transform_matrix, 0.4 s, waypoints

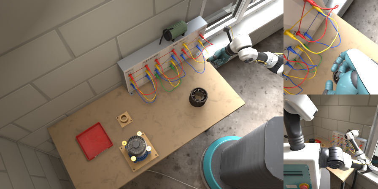R 497 -374 284, 73 47 -49, -22 -52 -83, 11, tips 17 29 107, 17 66 108, 7 43 74, -10 40 66, -21 39 60. Base. Camera 642 347 1418, 13 -37 -92, -97 -23 -5
matrix: 0.647 -0.216 0.731 0.497 -0.711 -0.520 0.474 -0.374 0.278 -0.826 -0.490 0.284; gripper: 0.011; thumb: 0.017 0.029 0.107; index: 0.017 0.066 0.108; middle: 0.007 0.043 0.074; ring: -0.010 0.040 0.066; little: -0.021 0.039 0.060
base: 0.000 0.000 0.000

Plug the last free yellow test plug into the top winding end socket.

matrix: 0.856 -0.085 0.509 0.445 -0.472 -0.528 0.706 -0.292 0.209 -0.845 -0.492 0.290; gripper: 0.012; index: 0.017 0.067 0.108; middle: 0.006 0.043 0.074; ring: -0.010 0.040 0.067; little: -0.022 0.039 0.059
